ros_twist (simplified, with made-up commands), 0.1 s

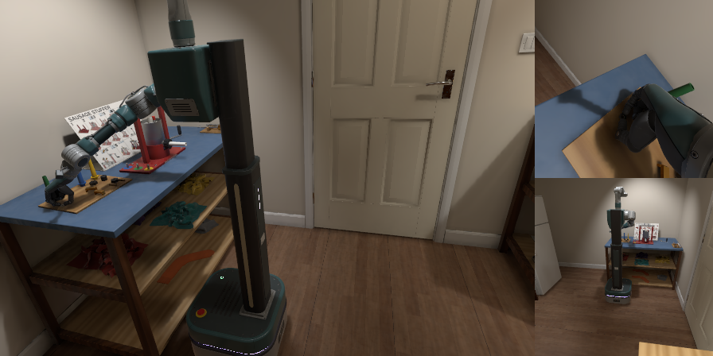R 609 170 766, 0 0 -100, 94 35 0, 3, tips 17 33 106, 18 59 107, 7 44 66, -10 40 59, -21 40 53. Base. Camera -514 967 1349, 29 -86 -43, -96 -29 -7

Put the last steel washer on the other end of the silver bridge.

twist: {linear: {x: -0.009, y: -0.091, z: 0.132}, angular: {x: -0.01, y: 0.02, z: -0.09}}
gripper: {position: 0.000}
thumb: {thumb_x: 0.000, thumb_y: 0.000, thumb_z: 0.000}
index: {index_x: 0.000, index_y: 0.000, index_z: 0.000}
middle: {middle_x: 0.000, middle_y: 0.000, middle_z: 0.000}
ring: {ring_x: 0.000, ring_y: 0.000, ring_z: 0.000}
little: {little_x: 0.000, little_y: 0.000, little_z: 0.000}
cmd_vel: {linear: {x: 0.000, y: 0.000}, angular: {z: 0.00}}
